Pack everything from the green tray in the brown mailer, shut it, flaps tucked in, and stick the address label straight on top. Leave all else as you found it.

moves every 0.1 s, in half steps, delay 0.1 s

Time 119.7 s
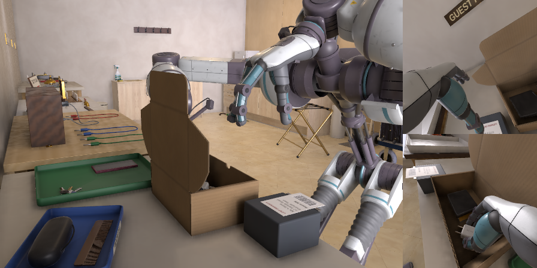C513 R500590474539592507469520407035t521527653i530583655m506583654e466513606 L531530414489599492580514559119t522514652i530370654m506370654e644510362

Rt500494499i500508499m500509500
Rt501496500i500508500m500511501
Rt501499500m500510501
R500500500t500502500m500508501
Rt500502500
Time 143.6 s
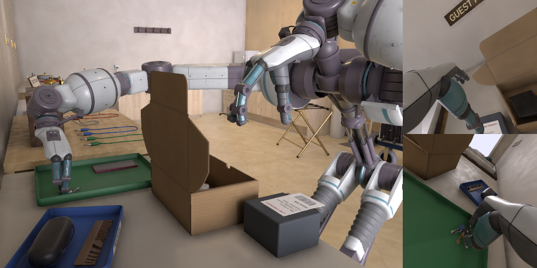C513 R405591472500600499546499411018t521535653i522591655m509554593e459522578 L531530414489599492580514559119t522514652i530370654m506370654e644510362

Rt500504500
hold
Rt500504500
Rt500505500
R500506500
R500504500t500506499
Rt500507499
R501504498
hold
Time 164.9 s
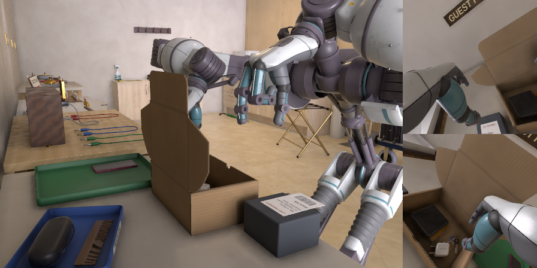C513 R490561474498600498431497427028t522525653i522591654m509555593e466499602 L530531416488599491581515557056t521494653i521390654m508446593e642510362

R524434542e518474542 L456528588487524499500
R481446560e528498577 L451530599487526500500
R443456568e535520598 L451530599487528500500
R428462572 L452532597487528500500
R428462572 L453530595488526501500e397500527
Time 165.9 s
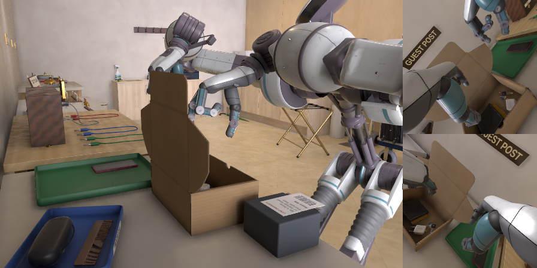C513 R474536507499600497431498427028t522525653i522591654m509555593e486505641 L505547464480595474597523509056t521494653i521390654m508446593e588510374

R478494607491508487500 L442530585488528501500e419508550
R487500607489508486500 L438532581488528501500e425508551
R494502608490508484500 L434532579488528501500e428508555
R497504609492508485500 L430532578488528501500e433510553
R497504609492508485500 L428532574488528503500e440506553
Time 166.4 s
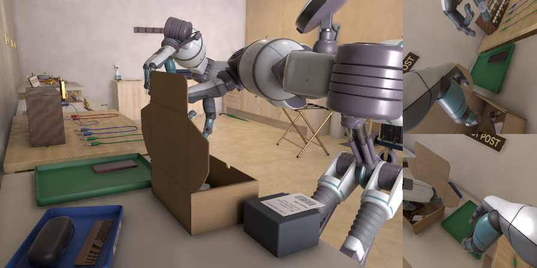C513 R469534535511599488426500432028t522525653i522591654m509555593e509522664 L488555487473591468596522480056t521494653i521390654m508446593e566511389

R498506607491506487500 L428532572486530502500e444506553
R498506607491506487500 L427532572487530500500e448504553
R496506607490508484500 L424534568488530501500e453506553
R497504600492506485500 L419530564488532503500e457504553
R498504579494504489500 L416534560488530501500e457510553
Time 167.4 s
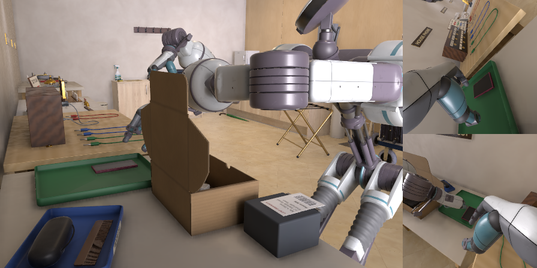C513 R469536577527592472421505439028t522525653i522591654m509555593e542544678 L444573523454582465571509430056t521494653i521390654m508446593e538515421

L430526531492522503500e477544544
L450512521494516504500e489530528
L477504507e497522512
L494500499
hold
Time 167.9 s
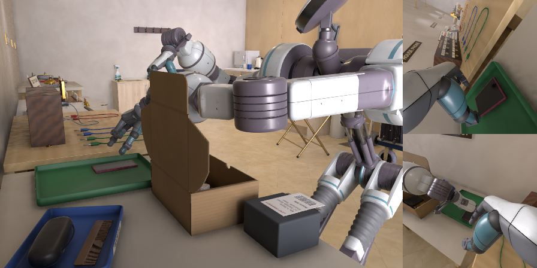C513 R469536577528592473421506439028t522525653i522591654m509555593e542543678 L428578532448579467557503418056t521494653i521390654m508446593e532527432

L499500497500500500500
hold
hold
R500496500e492508494 L500502500
R500488500e488516492
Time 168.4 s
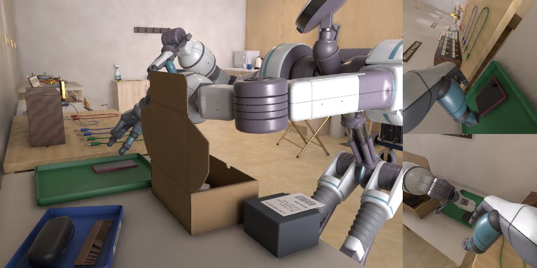C513 R469536577528592473421506439028t522525653i522591654m509555593e542543678 L428578531448579467557504418056t521494653i521390654m508446593e533527432

R500482500e485512489 Le504494502
R500478500e485504489 Le504490502
R500472500e487498490 Le505486503
R500468500e487492490 Le505486504
R500464500500500500500e486486491 Le506484505
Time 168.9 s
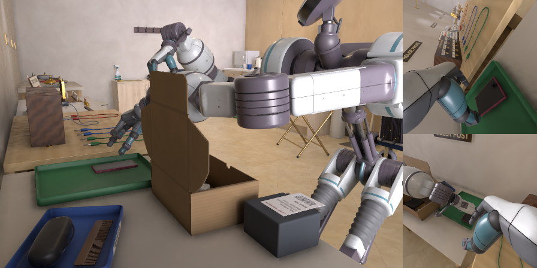C513 R469529577527592473421505439028t522525653i522591654m509555593e538545676 L428578531448579467557504418056t521494653i521390654m508446593e533525433

R500462500e486484491 Le506484505
R500458500e485482489 L500502500e506482505
R500458500e487478490 Le506482505
R500460500e489478490 Le506482505
R500462500e489478490 L500500500e506482505
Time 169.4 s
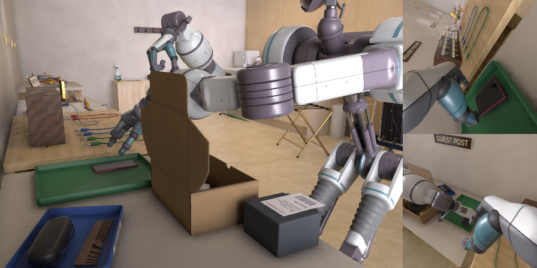C513 R469518577527592473421505439028t522525653i522591654m509555593e534540673 L428578531448579467558504418056t521494653i521390654m508446593e535520434

R500464500e489480490 Le506482505
R500470500e489484490 L500500500e506484505
R500474500e489488490 Le505488504
R498478499e489492490 L500498500e505488504
R498486499e491498491 L500498500e504492502
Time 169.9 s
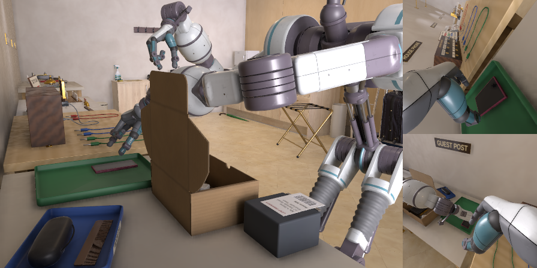C513 R469510577527592473421506439028t522525653i522591654m509555593e531536670 L428578531448579467558504418056t521494653i521390654m508446593e536515436

R500492500e491504491 Le502494501
Re493508492
hold
hold
L498508499497502505500t500499500i500501500e504518500
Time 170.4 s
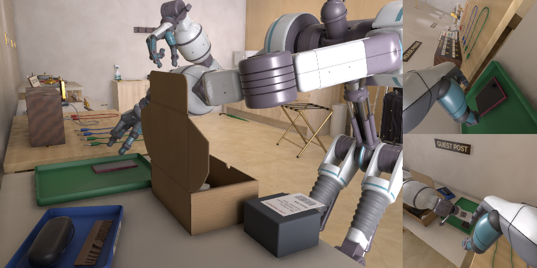C513 R469508577527592473421506439028t522525653i522591654m509555593e529536668 L428578531448579467557504418056t521494653i521390654m508446593e537514437

L495518496493504510500e510540498
L494532495490506517500e516564499
L490540493487506523500e522582501
L488542492486508524500e527592504
L490542493486508524500e532594506
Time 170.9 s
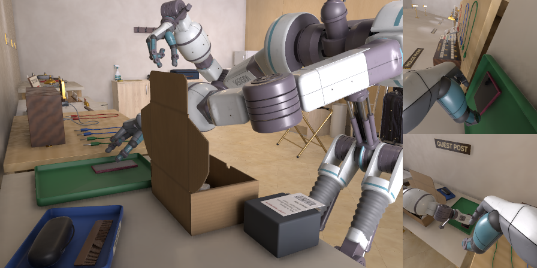C513 R469508577527592473421506439028t522525653i522591654m509555593e529536668 L425585530436568464553504415055t521493653i521391654m508446593e540527437

L494542495489506519500e532586511
L496540498493504510500e530576516
L498534499e524558516
L500524500498500504500e517540510
R498502499 L504522502e510526507
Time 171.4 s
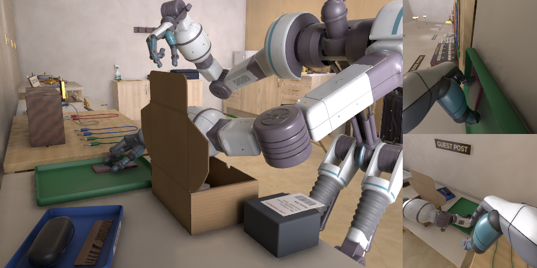C513 R469508577527592473421505439028t522525653i522591654m509555593e529536668 L423593528428557462549504413055t521493653i521391654m508446593e547547440

hold
L496504500501500498500
hold
L498506499501500498500
R496500500
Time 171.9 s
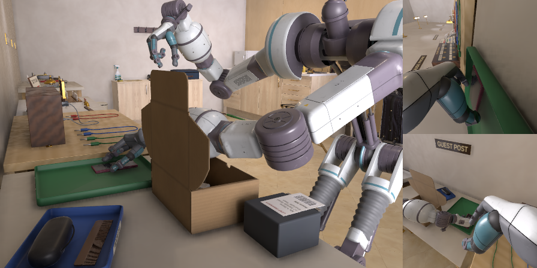C513 R470508576527592473421505439028t522525653i522591654m509555593e529536668 L423592528427556462549505413055t521493653i521391654m508446593e548549440

hold
L497504501500500500500e495488497
Le487472494
Le485462491
L497502496e486464493
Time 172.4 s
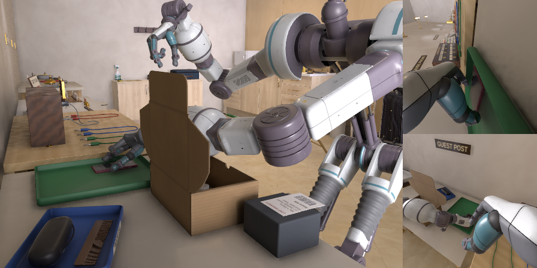C513 R469508577527592473421505439028t522525653i522591654m509555593e529536668 L422592528427556462549505413055t521493653i521391654m508446593e547546440

hold
hold
hold
hold
Le496490498
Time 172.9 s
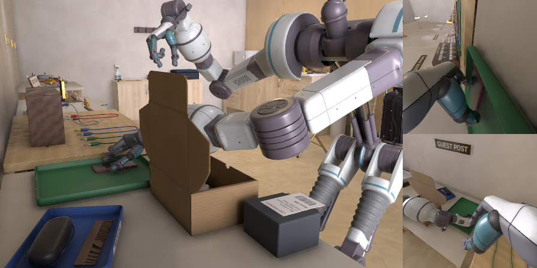C513 R469508577527592473421505439028t522525653i522591654m509555593e529536668 L422592528427556462549505413055t521493653i521391654m508446593e545542438

Le486466496
Le478446496
L502502501e474434499
Le475432501
Le478436505
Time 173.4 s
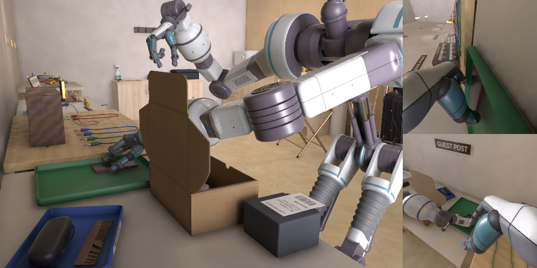C513 R469508577527592473421505439028t522525653i522591654m509555593e529536668 L422592528426556462549505413055t521493653i521391654m508446593e541532438

L500502500e478438509
Le478434514
L502502501e480438515
Le485458513
hold
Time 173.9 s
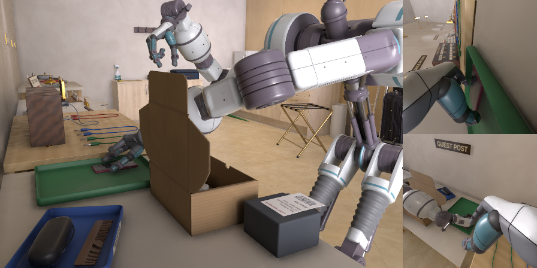C513 R469508577527592473421506439028t522525653i522591654m509555593e529536668 L422592528426556462549506413055t521493653i521391654m508446593e535515440

hold
hold
L505502503499500497500e503506499
L511506505498500495500e504510497
L507510503e506522496
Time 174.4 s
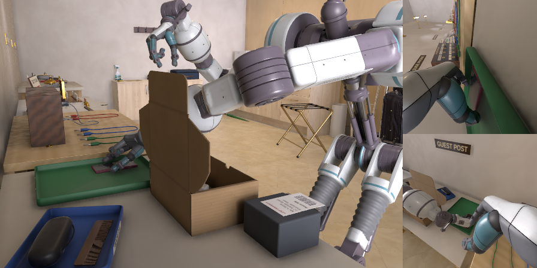C513 R469508577527592473421505439028t522525653i522591654m509555593e529536668 L423592528427557461549504413055t521493653i521391654m508446593e535513441

L504516502e509532495
L500518500e508532497
L498518499t504500501e509534495
L497516496t507500501
Lt509499501
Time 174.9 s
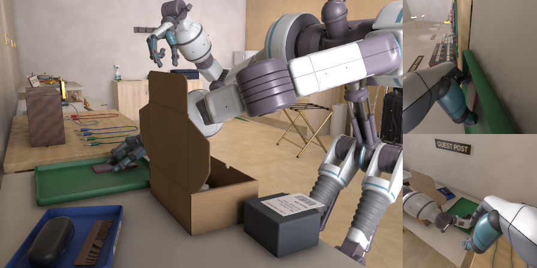C513 R470508577527592473421505439028t522525653i522591654m509555593e529536668 L424594529428557461550503413054t515493653i520391654m508446593e536519440

Lt511500501i502501501
Lt512500501i503501501
L497510496t513500501
L501502498t514499501e509518491
L506494501t515500501e516532485
L514496504e518538484
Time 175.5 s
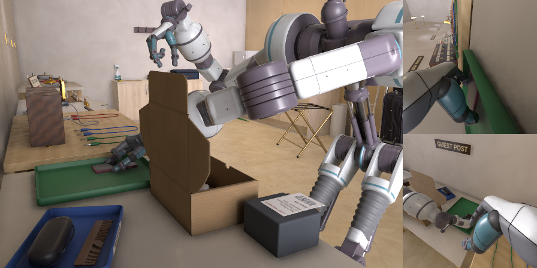C513 R469508577527592473421505439028t522525653i522591654m509555593e529536668 L424593529428557461549503413054t519493653i522391655m508446593e537521440

L517504506t512500500e517538488
L513512506t510500500i499500500e514540493
L504518502e514538498
hold
hold
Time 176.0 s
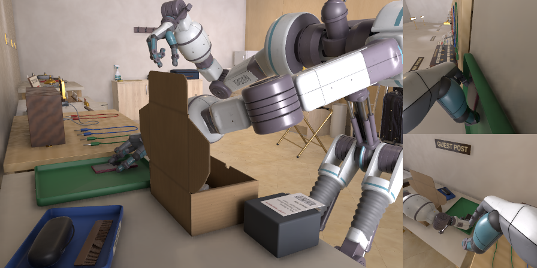C513 R469508577527592473421505439028t522525653i522591654m509555593e529536668 L427593530428557461549502413054t520493653i522391655m508446593e540528438

hold
Lt513499500
L499512497t514499500
Le499494497
L498512499e488468501
Lt515499501e484454506
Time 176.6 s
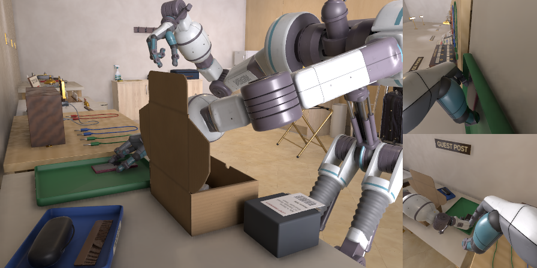C513 R469508577527592473421505439028t522525653i522591654m509555593e529536668 L427594530428557460549501413054t519493653i522391655m508446593e539526438

L500514500e485452508
Lt516498501e486454511
Le487456514
Lt507497501i500501500e490470511
Lt504493500i501505500m500500497
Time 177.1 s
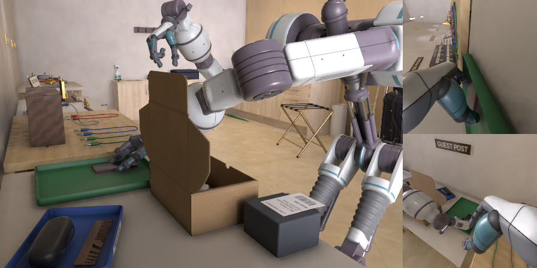C513 R469508577527592473421505439028t522525653i522591654m509555593e529536668 L427593530428556460549501413054t519493653i521391655m508446593e534510442

Lt503489500i501509500m500501496
hold
Lt504494500m500500496
Lt505494500i501506500m500500496
Lt505492500i501508500m501500496
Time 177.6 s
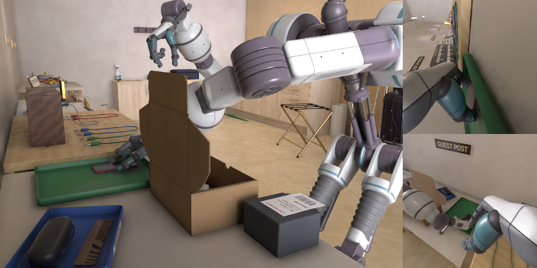C513 R469508577527592473421505439028t522525653i522591654m509555593e529536668 L427594530428557461550503413045t516487653i521396655m508446588e533509443

Lt506489500i502511500m501500496
Lt506489500i502511500m500500496
Lt506489500i502511500m500500496
L499508497t506489500m500500497
L499506497e505512494
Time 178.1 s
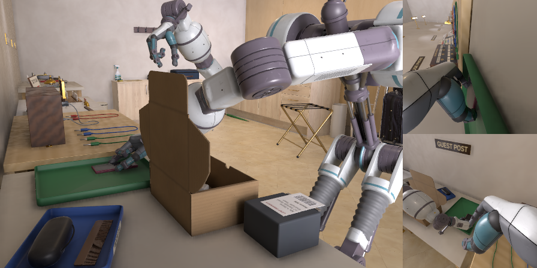C513 R469508577527592473421505439028t522525653i522591654m509555593e529536668 L427594530427557461550504413042t516485653i520398655m509446581e533509443

L498502499i502511499m500499498e506520492
L498500499e507520490
L498498499e507520490
L498494499e506516492
L500488500e507516490
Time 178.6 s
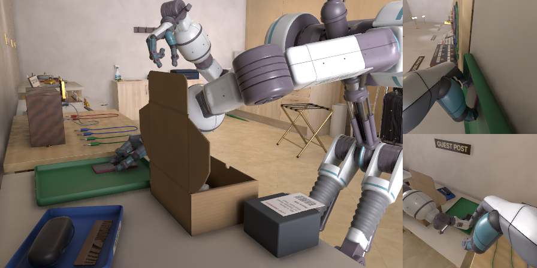C513 R469508577527592473421505439028t522525653i522591654m509555593e529536668 L427593530428557461549503413042t518485653i522399655m509445579e535512441

L500476500e513522482
L500468500t499488499m500499499e513522482
L500462500e509516485
L500460500e509516486
L500462500e511522485
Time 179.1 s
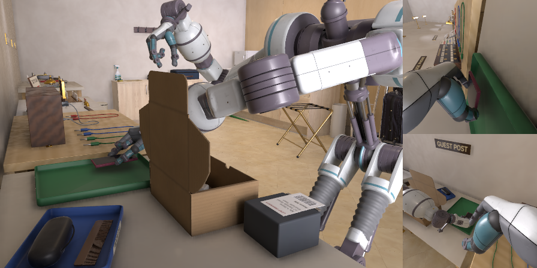C513 R469508576527592473421506439028t522525653i522591654m509555593e529536668 L427586530428558461549503413043t520485653i522399654m509444578e537517437

L500470500e509520491
hold
L500496500t498488499
hold
hold
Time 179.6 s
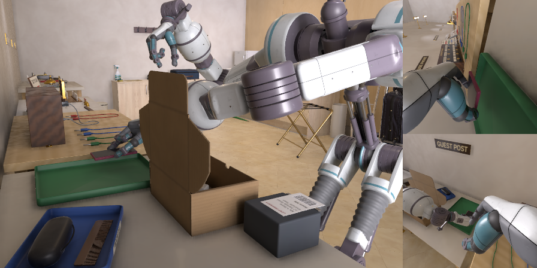C513 R469508577527592473421505439028t522525653i522591654m509555593e529536668 L427581530428558461550503413043t519485653i522399654m509444578e539520435

L523492498502492501500e510526494
L546482495502482501500e521556488
L572472492499474502500e532586493
L587464488497466501500e538602504
L595462485498462499500e528578511
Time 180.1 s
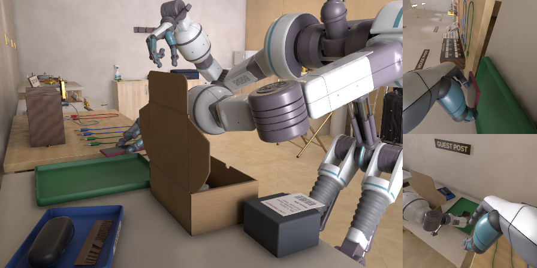C513 R469508577527592473421505439028t522525653i522591654m509555593e529536668 L439577528434558452561504421043t518485653i522399654m509444578e543531433

L595464481498462499500e512542512
L588464473497460501500e504520511
L581468465497460501500e500514513
L572470461497460501500e499510513
L567474456498460499500e499510511
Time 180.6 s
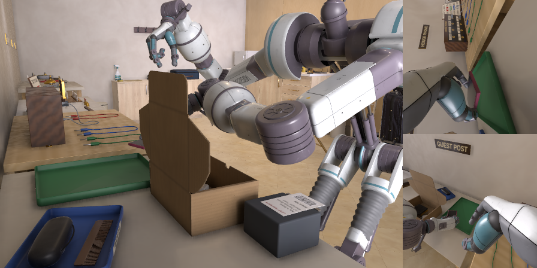C513 R469508577527592473421505439028t522525653i522591654m509555593e529536668 L463567520454558432584504446043t518485653i522399654m509444578e548543435

L561476449498460499500e501508507
L556478447498462499500e502504501
L539486459498472499500e496494498
L521492474498482499500e493484497
L512496484498488499500e486462491
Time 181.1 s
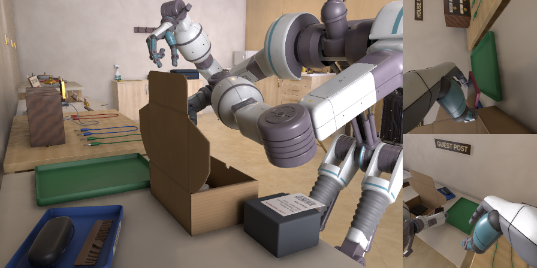C513 R469508576527592473421506439028t522525653i522591654m509555593e529536668 L478563507476558422596504473043t518485653i522399654m509444578e549545434

L511496485498490499500e480440486
L510496487500492500500e470410484
L511496490500492500500t499489499i502511500e460370486
L512496484501490498500e463356489
L512494479501490498500e479394492
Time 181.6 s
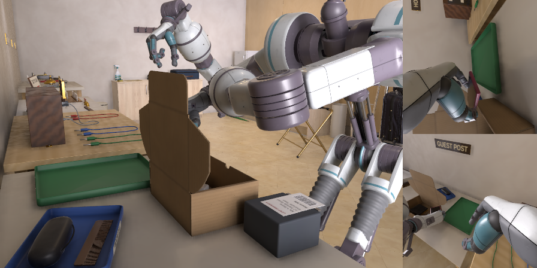C513 R469508576527592473421506439028t522525653i522591654m509555593e529536668 L481562503482557420598505481043t517484653i522399655m509444578e542524431

L515496478501490498500e491432496
L521496464501482498500e491410496
L529496443501472498500e491378500
L533496425501466498500e501380494
L535500412501464498500e512404484
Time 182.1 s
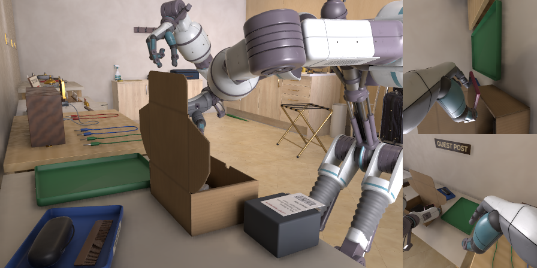C513 R469508576527592473421506439028t522525653i522591654m509555593e529536668 L488561492496557418600504498043t517484653i523399655m509444578e538495430

L533504403501462498500e519428478
L531506397503462499500e523444469
L529508396503462499500e527458462
L530510399501462498500e528472460
L523500414498468499500e525478465
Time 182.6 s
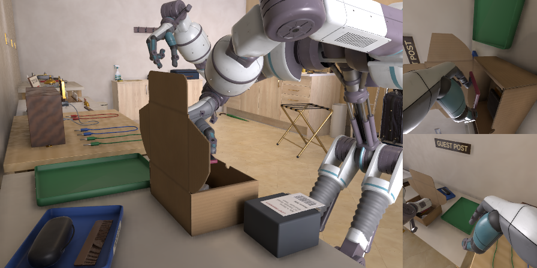C513 R469508576527592473421506439028t522525653i522591654m509555593e529537668 L498563465524558422595504532043t517484653i523399655m509444578e543477423

L520504434500476500500t502489499e523490471
L513506462500486500500e512496484
L504500486500494500500
hold
hold
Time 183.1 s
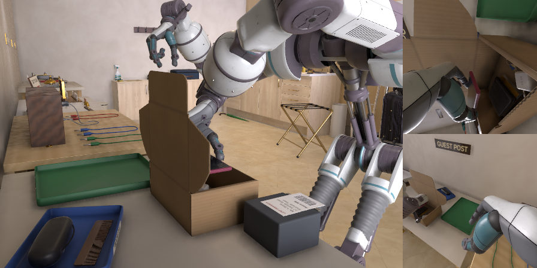C513 R469508576527592473421505439028t522525653i522591654m509555593e529536668 L502563453536558427588504547043t518484653i523399655m509444578e548473417

L497502501
L495520502e490494517
L490542502e480490533
L490562502e477516531
L494574504e484556510
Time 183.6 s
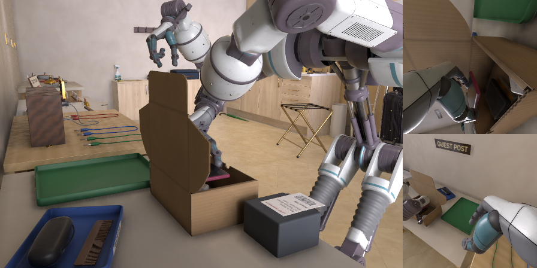C513 R469508576527592473421506439028t522525653i522591654m509555593e529536668 L500569453536557426588504546043t518484653i523399655m509444578e546472420

L499570502e490568498
L501556498
L503544499
L499522502e503532495
L501514503
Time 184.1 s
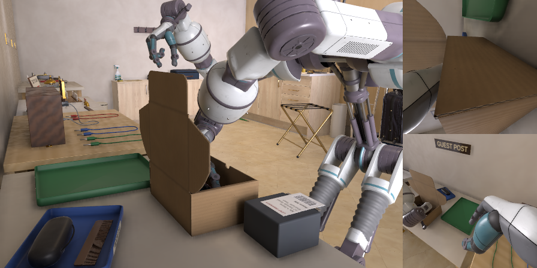C513 R469508576527592473421505439028t522525653i522591654m509555593e529537668 L500585453536557426588504547043t518484653i523399655m509444578e543485422

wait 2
L500502500
Lt501492500i500508500
Lt501497500i500503500
Lt501500500i501500500
Lt501501500i501499500
hold
Lt501501500i500499500
Lt501503500i500497500
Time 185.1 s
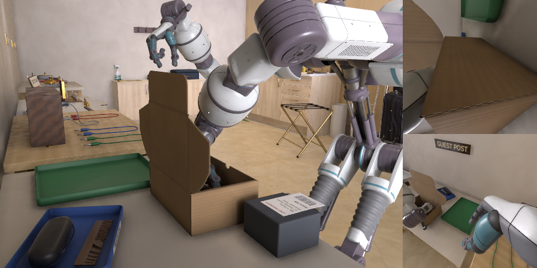C513 R469508577527592473421505439028t522525653i522591654m509555593e529536668 L500586454536558426589504546045t516486653i523396655m509444578e543489421

Lt502507500i499494500m500501504
Lt504508501m500502508
Lt505507501i499498500m500502509
Lt506504500i500501499m500501509
Lt506503500i500501500m500499507
L500500500t506502500
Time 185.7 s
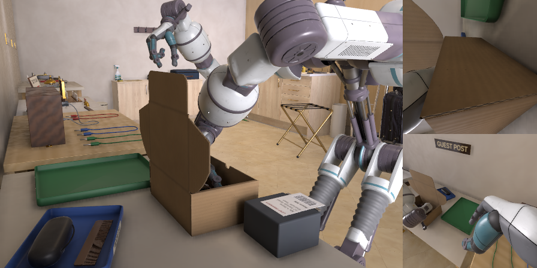C513 R469508577527592473421505439028t522525653i522591654m509555593e529536668 L500586454536558426589504546053t519493653i522392655m509447588e543489421

L500496500500500500500t506502500
L502490501
L502472501t505501500
L500450500
L498426499t498498500e511448490
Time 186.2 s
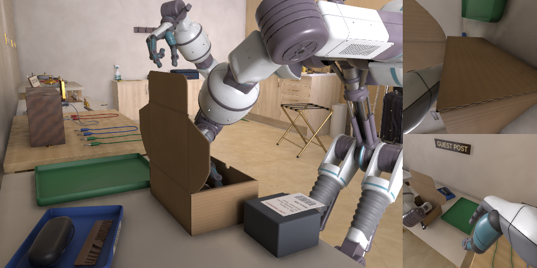C513 R469508577527592473421506439028t522525653i522591654m509555593e529536668 L500583454536557426589504546055t525494653i522392655m509445592e544487420

L503412499t496498500e512414499
L515406496504500502500e521400499
L534410494509498504500e536390488
L560426484520496509500t499499500e562402458
L575440476528496515500e586430425
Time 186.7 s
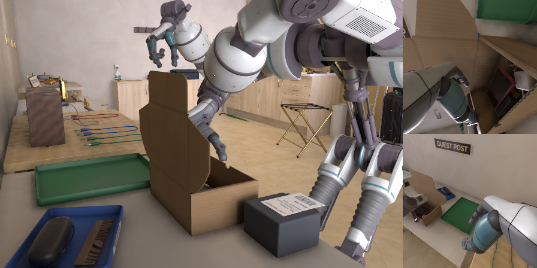C513 R469508577528592473421506439028t522525653i522591654m509555593e529536668 L503561453535561428589504546054t522493653i522392655m509445592e549464418

L565460469532496517500e596472404
L545476466534494516500e600512397
L528482464534494516500e601526404
L521486466533494515500e603518413
L518484462533496515500
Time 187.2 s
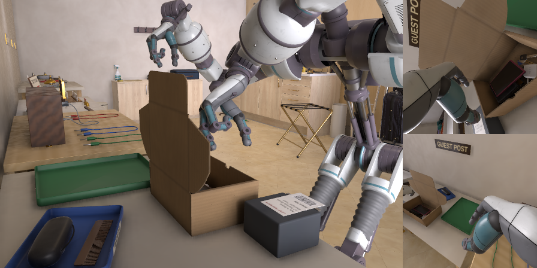C513 R469508576527592473421505439028t522525653i522591654m509555593e529537668 L518551446525583451586504550053t521492653i522392655m509445592e575458394

L516482457532496517500
L517482450532496517500
L515482445534496518500
L515482436534496518500e648530444
L514480429532496517500e649530455
